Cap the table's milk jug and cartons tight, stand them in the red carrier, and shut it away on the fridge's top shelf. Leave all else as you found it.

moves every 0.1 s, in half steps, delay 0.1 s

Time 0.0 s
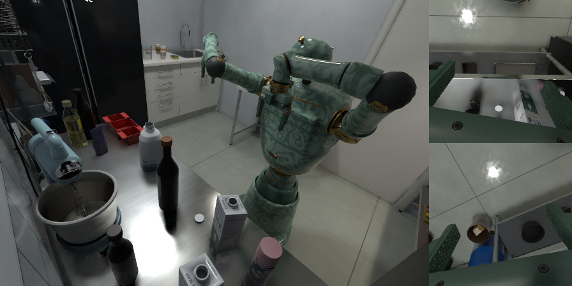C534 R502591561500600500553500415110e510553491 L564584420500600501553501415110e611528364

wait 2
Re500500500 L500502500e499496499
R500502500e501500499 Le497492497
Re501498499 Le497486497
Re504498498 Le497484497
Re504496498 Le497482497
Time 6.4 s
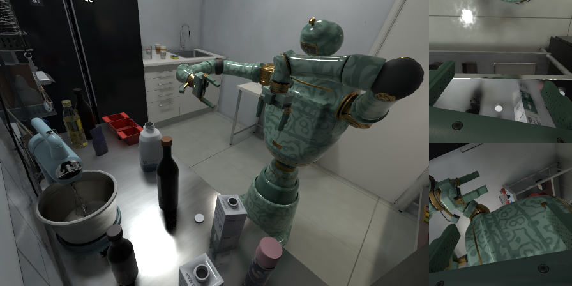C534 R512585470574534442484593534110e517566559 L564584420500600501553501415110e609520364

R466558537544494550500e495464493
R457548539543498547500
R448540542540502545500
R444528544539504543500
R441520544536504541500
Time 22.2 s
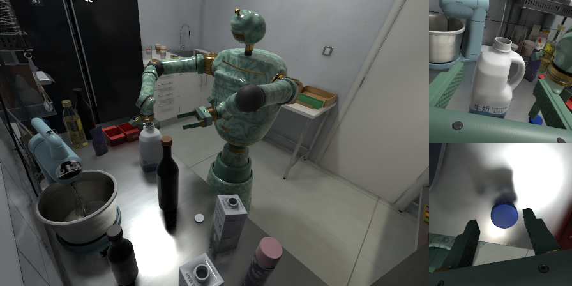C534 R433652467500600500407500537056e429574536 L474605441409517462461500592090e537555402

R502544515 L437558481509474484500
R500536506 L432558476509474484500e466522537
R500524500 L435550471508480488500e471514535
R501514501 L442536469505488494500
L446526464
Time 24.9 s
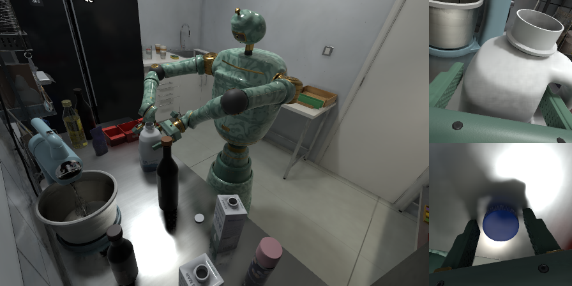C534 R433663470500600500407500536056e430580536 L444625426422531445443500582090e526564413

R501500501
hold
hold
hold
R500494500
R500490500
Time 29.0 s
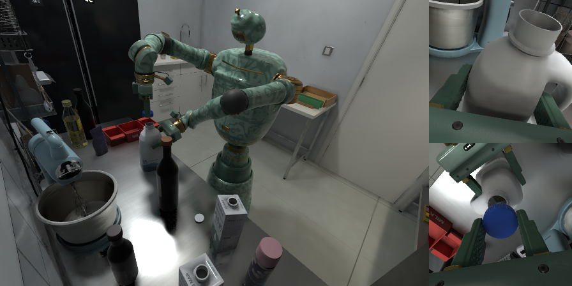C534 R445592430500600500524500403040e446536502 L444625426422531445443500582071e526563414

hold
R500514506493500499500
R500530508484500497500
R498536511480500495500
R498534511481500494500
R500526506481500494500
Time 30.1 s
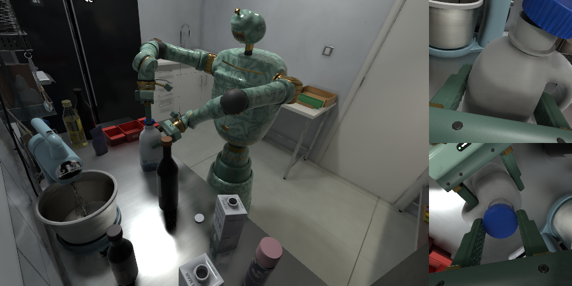C534 R445602432505598481524480405040e436545515 L444625426422531445443500582071e526563413

R502500491
R502498491503500500500
R501500496509500502500
R501504496516500506500
R500506497522500506500
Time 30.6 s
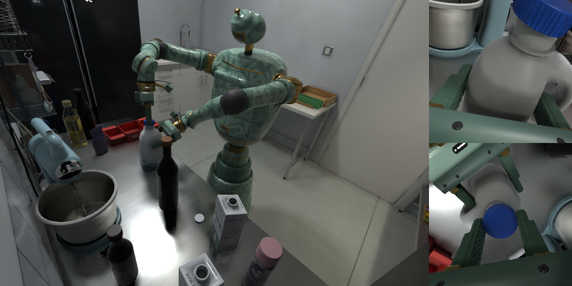C534 R446603431503599487524487404040e439544510 L444625426422531445443500582071e526563413

R500508497523500507500
R497508500516500506500
R497510503509500502500
hold
hold
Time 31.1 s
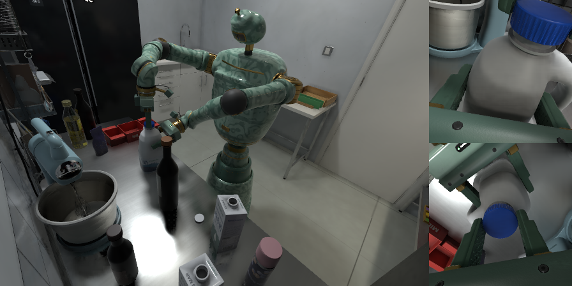C534 R445604431501600500524499403041e443543503 L444625425422531445442501582070e526564414

hold
R501502501501526501500
R501504501500570500500
R501504501500604500500
R501504501500616500500
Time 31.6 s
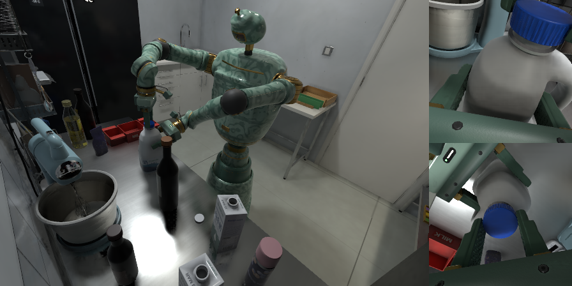C534 R445605431500600500483500401040e443544503 L444625425422531445443501582071e526563414

R501504501499618499500
R500502500499618499500
R500502500499616499500
R500502500499618499500
R500504500499620499500
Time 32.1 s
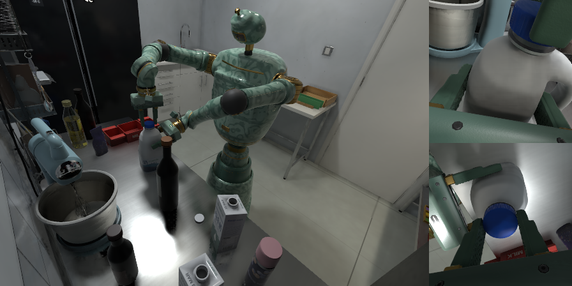C534 R445605431500600501407501464040e443545503 L444625425422531445443501582071e526563414

R500504500499620499500
R500502500497618497500
R500502500496618499500
R500502500496618499500
R500502500497618497500
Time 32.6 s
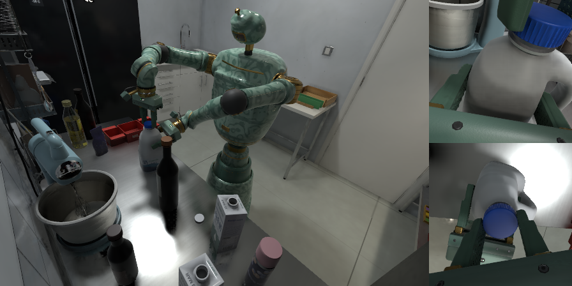C534 R446605431501600500423500564040e442548503 L444625425422531445443501582071e526563414

R499504499497618497500
R499502499497618497500
R499502499496618499500
R499502499496618499500
R499504499496618499500
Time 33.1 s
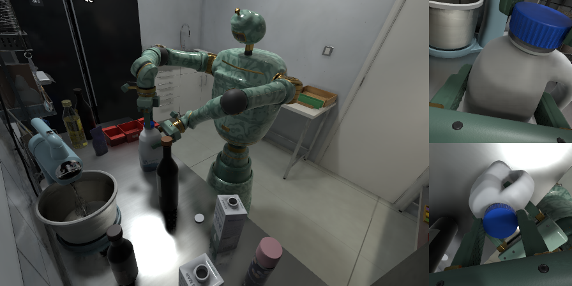C534 R446605431501600501516499599040e441551503 L444625425422531445443501582071e526563414

R499502499494618500500 L501498501
R499502499496618502500
R499502499496618502500
R499502499496620502500
R497502500496618502500
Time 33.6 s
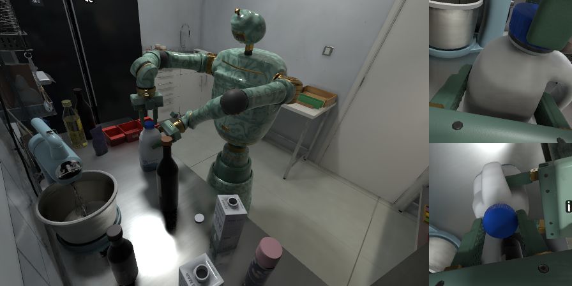C534 R446605431501600501589498545040e441554503 L444625426422531446443501582071e526563414

R497502500496594502500
R499502499497554503500
hold
hold
hold
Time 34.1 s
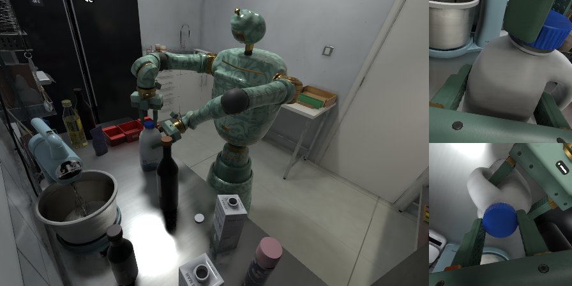C534 R445605431500600499600499497040e440557503 L444625426420531448445500584071e527563413

R499500501 L501498499501492501519
R499500501501510501500
hold
L503498503
L510496507
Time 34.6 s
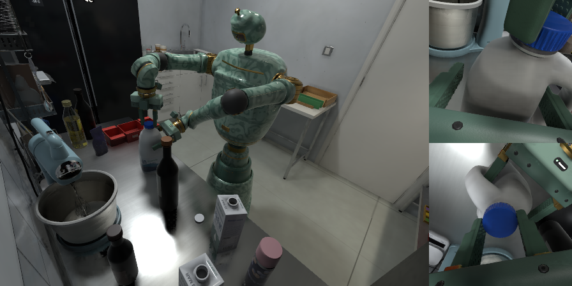C534 R445605431500600499600500493040e440557503 L444625426422531446443500582090e527563413

L522492514
L544484526
L560474541499502499500
R500488500 L567464558499508499500e511484485
R499474501 L557454571501516499500e505474494
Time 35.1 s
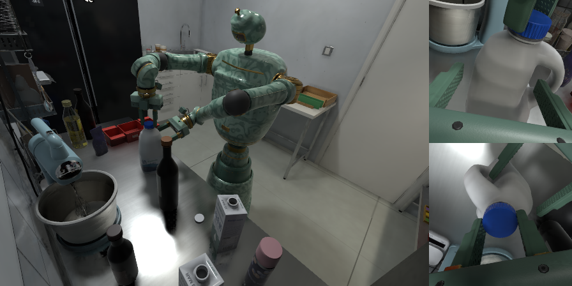C534 R445605431500600499600500493040e441557503 L454620432421531447444500583090e528563411

R500442503 L532442583501530499500
R500416508 L506434592501544496500
R485408532499498501500 L488430597500554497500
R463424558500496503500 L475430596500558500500
R446452578501494501500 L467426597500560506500
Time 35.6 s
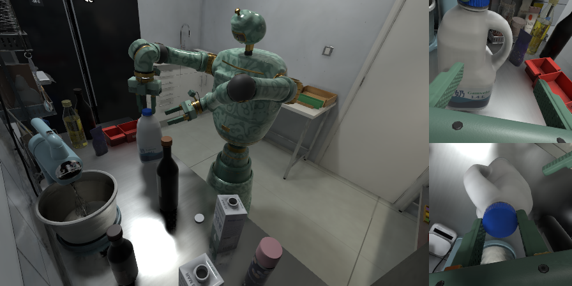C534 R441588437499600499600501494040e439546508 L457603457407533481480499598090e531546411

R441476587500494500500 L466426594499560510500e517440505
R439488591500494500500 L470430586501556514500e514458502
R440492594501494501500 L473434578502550515500e511474499
R438492595503494500500 L482450559502538513500e507488498
R441496592501494499500 L492470536503524508500e505498494
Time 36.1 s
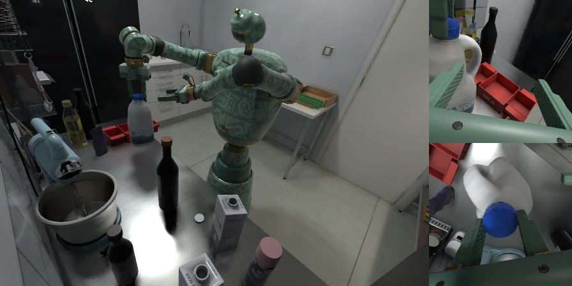C534 R425586460499600500600501500040e431545531 L449587477406523523524499597090e534536412

R439492591500494500500 L497484516502512504500
R438492592501494501500
R440494594501494501500 L502500504
R439494591501494501500 L501498501
R443492584500494500500
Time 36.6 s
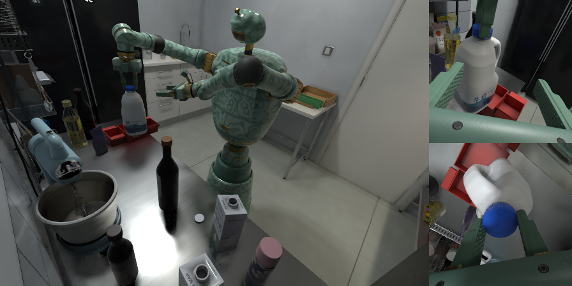C534 R411586481500600500600500505040e429545548 L448585479406521528529499596090e534536411

R451492575500496500500
R467492554
R480494534501498501500
R494494513
hold
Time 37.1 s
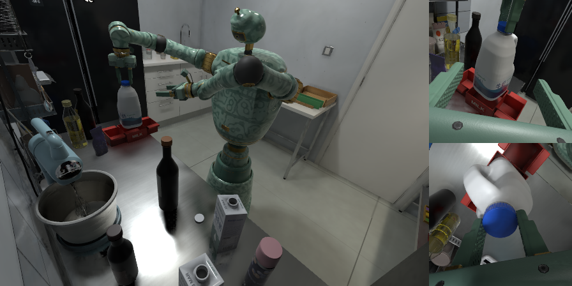C534 R401586496500600500600500509040e430546560 L448585479406521528529499596090e534536411

R503492500
hold
hold
hold
R503492500
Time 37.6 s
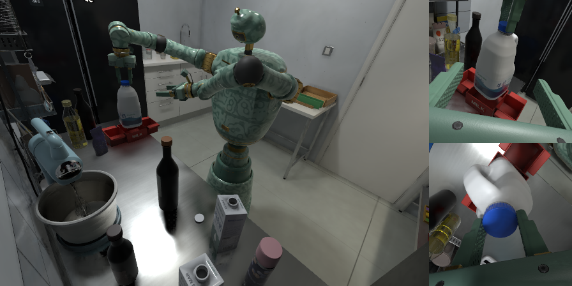C534 R401586496500600500600500509040e430546560 L448585479406521528529499596090e534536411

L504498501
R503492500
R503492500
hold
hold
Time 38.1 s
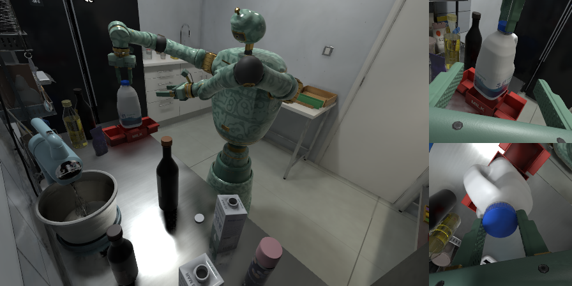C534 R401586496500600500600500509040e430546560 L448585479406521528529499596090e534536411

R503494500500492500500
R504498498500484500500
R503504497500478500500
R503512497500476500500
R501514499501484501500
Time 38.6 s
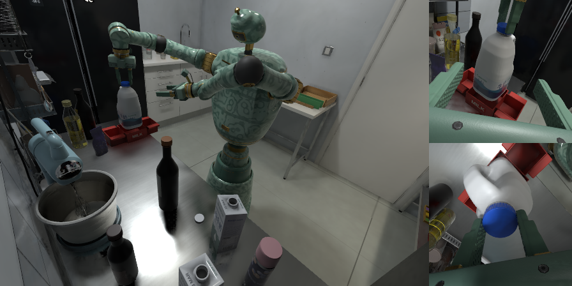C534 R401588495500600500598500520040e430546560 L448585479406521528529499596090e534536411

R503514500
R503508500500498500500
R503502500
R504498501
hold
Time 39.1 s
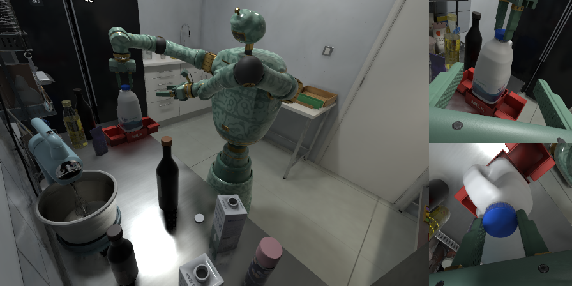C534 R401592495500600500597500526040e430548560 L448585479406521528529499596090e534536411

hold
hold
R501500501
R501512501
R501530501
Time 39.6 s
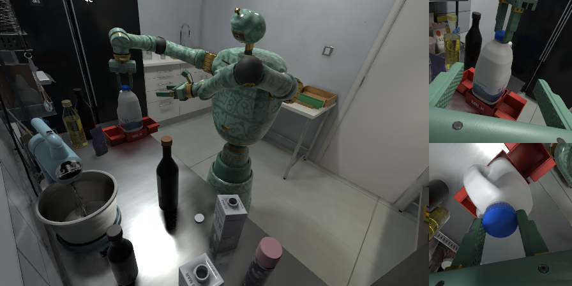C534 R401594495500600500597500526040e430549561 L448585479406521528529499596090e534536411

R501544499
R501542499
R503532500
R503516503
R503506503
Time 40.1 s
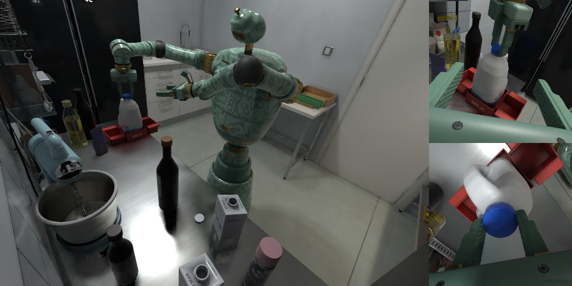C534 R401604495500600500597500526040e429553561 L448585479406521528529499596090e534536411

hold
hold
hold
R501494501
hold
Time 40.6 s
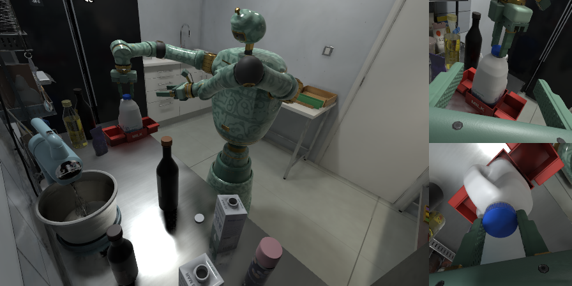C534 R401604495500600500597500526040e429554562 L448585479406521528529499596090e534536411

hold
hold
hold
hold
hold
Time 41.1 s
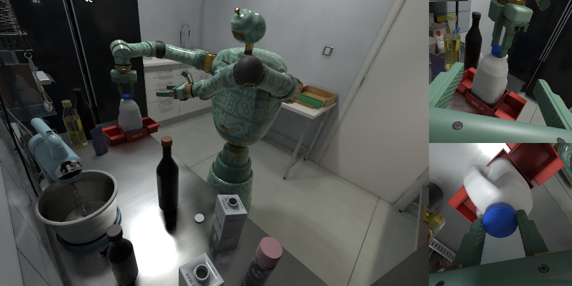C534 R401604495500600500597500526040e429554562 L448585479406521528529499596090e534536411

hold
R503502500500500500530 L505504491501502501506
R503504500501500501500 L510508480
L519518461500504503500
L524526441500506503500
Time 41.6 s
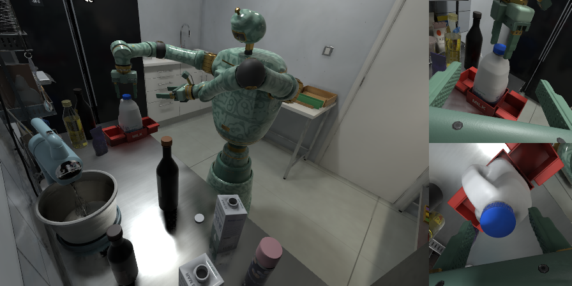C534 R401605495500600500597500526070e429554562 L450586476407520530530499595096e535537409

R501488501 L529534426500510503500
R504474498500498500500 L533534419500510503500
R521464492500482500500 L532534423500508503500
R540468485500460500500 L529530432500508503500e563544454
R565498475500434500500 L522522452500506503500e547532469
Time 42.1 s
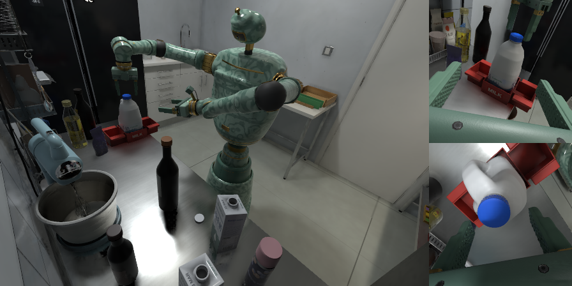C534 R405599493500600500592500539070e430551561 L458596456409518537538500593096e553550391

R582532469503418500500 L513512471501504501500
R590554466503410500500 L505506488
R593558463500406500500 L501500496
R593560463499406499500
R592558464500408500500
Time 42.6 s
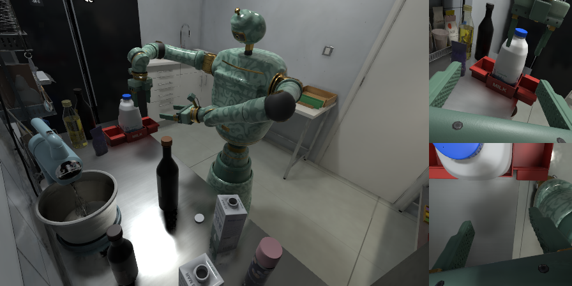C534 R427611484499600500537500593070e428555557 L460598452409517539539499592096e558553389

R585554466501414499500
R576548469501424499500
R554536479499446499500e499506472
R533522487499466499500
R515510495500484500500
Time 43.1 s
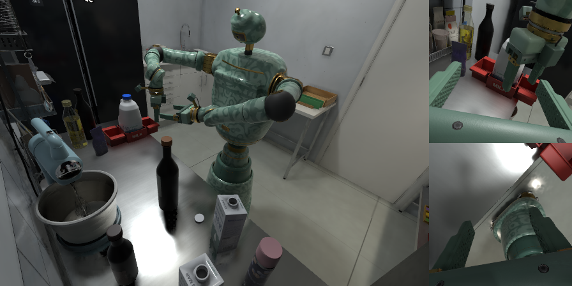C534 R443622478500600500482500598070e428558549 L460598451409517539539499592096e557553389

R507502498
hold
hold
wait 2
R499500501
L500498500
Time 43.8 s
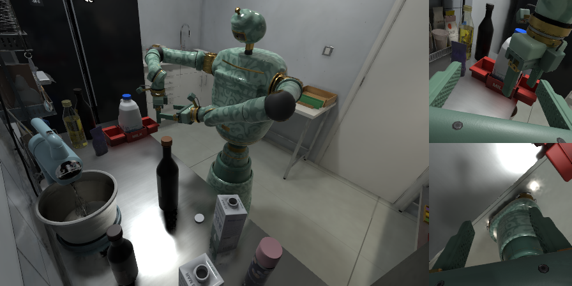C534 R444622477500600500477500597070e428558547 L460598452409517539539499592096e557553389

hold
hold
hold
B500503502
B501510507
B501521514
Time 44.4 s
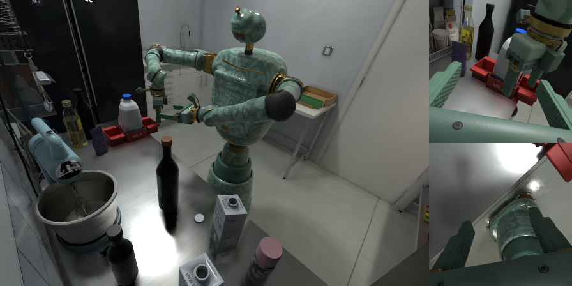C534 R445623476500600500477500597070e428558545 L461598450409517538538499592096e559553388

R504498496 L504500496 B502533521
B502544528
B502552534
B502557538
B502561540
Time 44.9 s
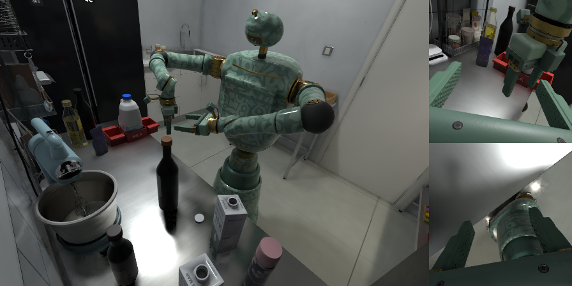C534 R465623447500600500467500594070e442558514 L484598423406517528528499596096e588553371

B502563541
B501563542
B501560540
B502555536
B502549532
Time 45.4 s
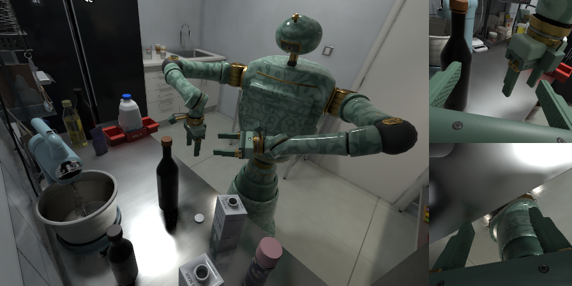C534 R496622414499600500454500589070e460558482 L517598393403517516516499599096e623553357

B502540526
B501530520
B501518512
R496500504499500499500
hold
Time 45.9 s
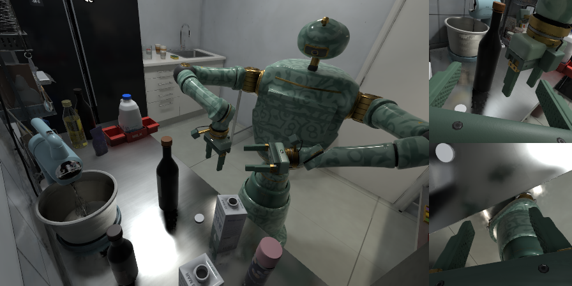C534 R514622397499600500448500585070e477558459 L538598378402517508508499600096e650553349

hold
hold
hold
R500506492500490500500 L507504493500496500500
R495516479500476500500 L512508481500492500500
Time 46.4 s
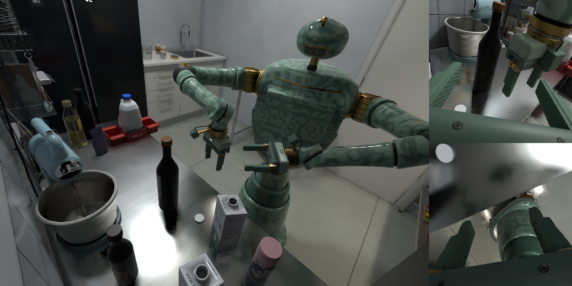C534 R514623397500600500446500584070e477558459 L537598378402517507507499600096e650553349

R491530457501456501500 L526518462500484503500
R487542437501436501500 L540526441500476503500
R485552421500420500500 L550534427500470503500
R480558415499412501500 L553536421499466504500
R480562412499408501500 L550536424497466503500e538530500
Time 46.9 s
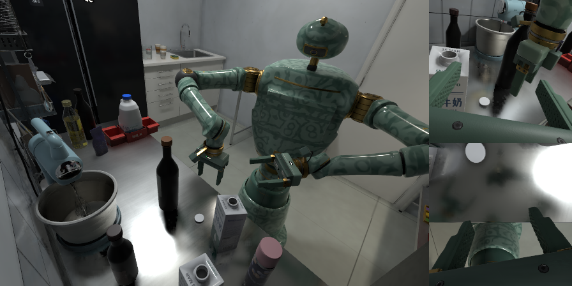C534 R510634381500600501409500541070e482561445 L547605363402515486486500599096e660560348

R481562410499408501500 L546532434499470501500e531524501
R482556416499416501500 L532522453499480501500e523518502
R484550426499424501500 L521512471499488501500e514514502
R487536445499442501500 L509504487500494500500
R493522466497464500500
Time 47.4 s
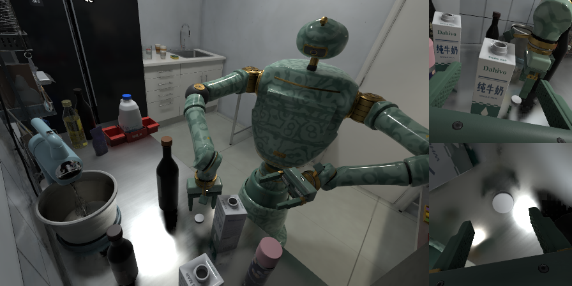C534 R506648361500600501404500472070e495569429 L555611351406514470470500595096e665564349

R495510485497484500500
hold
hold
hold
R500508506500498500486 L496510499501500499500
R501518514 L487524496501500496500
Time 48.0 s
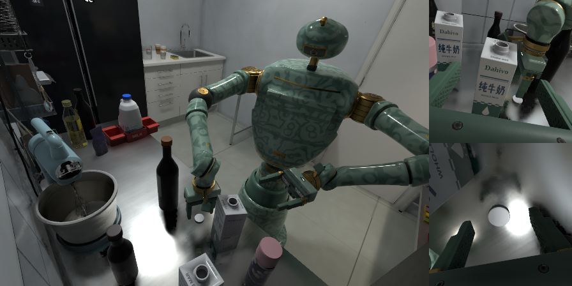C534 R505650359500600500406500466070e497570427 L555611351406514470470500595096e665564349

R500534521 L474548493504500490500
R498544523499498501500 L464568489505500486500
R499546516 L454582485505500483500
R500538506 L450582484505500483500e427520507
R500524500 L444566482504500487500
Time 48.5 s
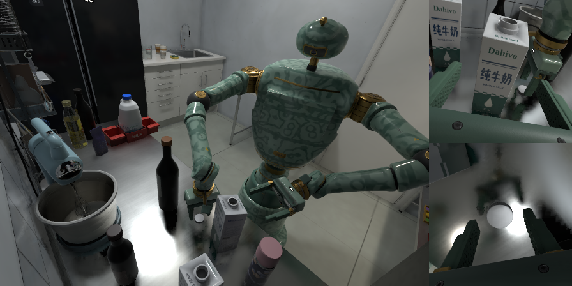C534 R505660364500600500407499464056e496576429 L546627348408525471470500595096e651570349

R501514501 L441546482502500491500
R501506501 L438530482
L441522482
L445518483
L451514485
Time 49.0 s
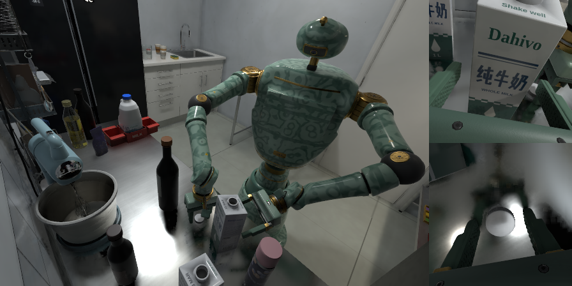C534 R505663364500600499407499464056e496577429 L532637344409530471470500595096e638575352

L464508489
L480506493
L491502498
hold
hold
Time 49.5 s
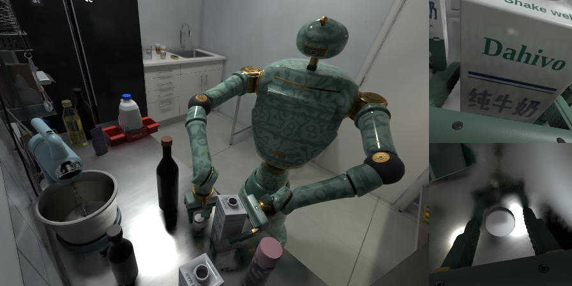C534 R505663364500600499407499464056e496577429 L524640341409531471470500595096e631579355

hold
R500498500501500499460 L501498501500500500471
R500498500501500499460
R501500501501500499460
R500500503501500501490 L501498499
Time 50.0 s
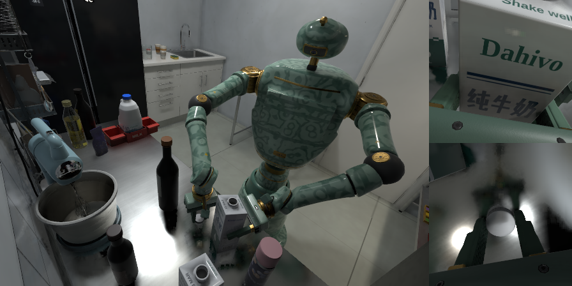C534 R505662363500600500407500464035e497577429 L524640342409531471470500595071e631578355

R500500503501500501490
R500498500500500500490 L501498499500498500495
R500488500
R500472500 L500498500500500500500
R500446503
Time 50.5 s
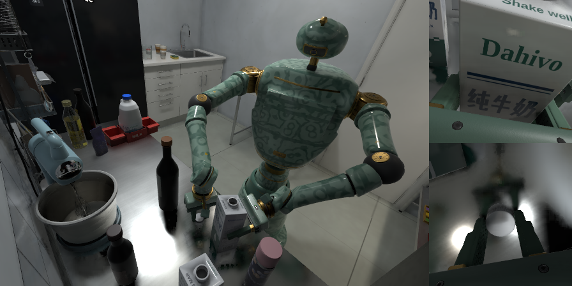C534 R505661364500600500407500464035e497577429 L524640341409531471469500595070e631578355

R501422501500498500500
R503402497500488500500
R507394493501474501500
R511392488503456500500
R515392484503440500500
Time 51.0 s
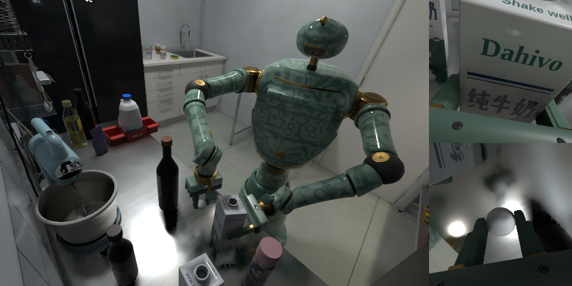C534 R506639363500600500412500452035e493564431 L524640341409531471470500595070e631579355

R519392479500426500500
R523396475500418500500
R525398472501412501500
R530404470501410501500
R541418464501410501500
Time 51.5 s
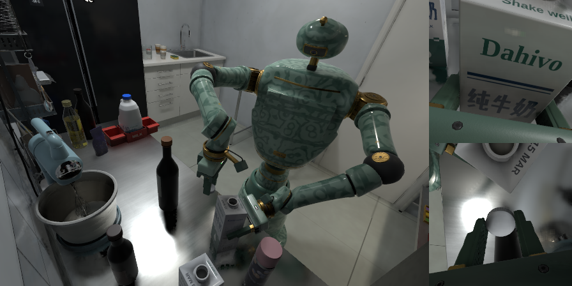C534 R512609355500600500472500404035e500545426 L524640341409530471470500595070e631579355

R552434458501410501500
R563462454501418501500
R567484456500428500500
R553496465500448500500
R534498477500468500500
